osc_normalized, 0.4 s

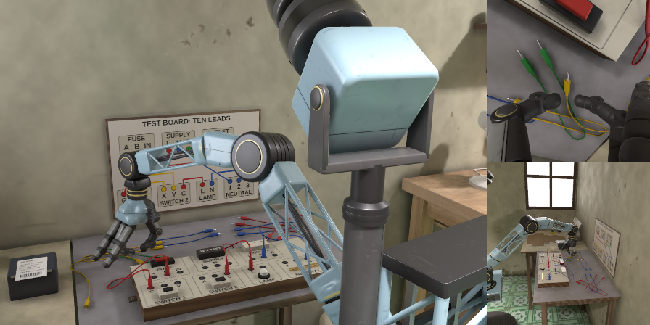R 837 216 856, -1 7 -100, -23 97 7, 21, tips 0 -25 157, 30 120 161, 0 19 160, -30 120 161. Camera -469 645 1519, 82 -51 -27, -53 -85 0

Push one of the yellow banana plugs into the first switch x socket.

[0.003, -0.004, -0.131, 0.000, 0.000, 0.000, 0.73, 0.000, 0.006, 0.001, 0.000, -0.013, 0.011, 0.000, 0.007, 0.000, 0.000, 0.011, -0.002]
